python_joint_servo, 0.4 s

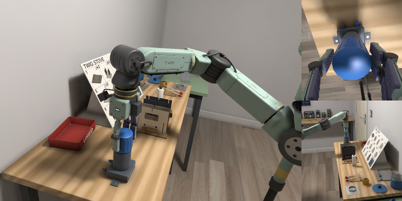R joints 54 113 -85 88 -67 95 64, 758 -62 132, 0 0 -100, -46 -89 0, 67. Torso joints 590. Camera 752 477 514, -11 -90 -41, -99 8 10
arm.servo_j([0.939, 1.971, -1.489, 1.534, -1.173, 1.660, 1.109])
arm.gripper.move(0.067)
torso.move(0.590)

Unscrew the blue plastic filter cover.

arm.servo_j([0.939, 1.975, -1.494, 1.535, -1.169, 1.653, 2.035])
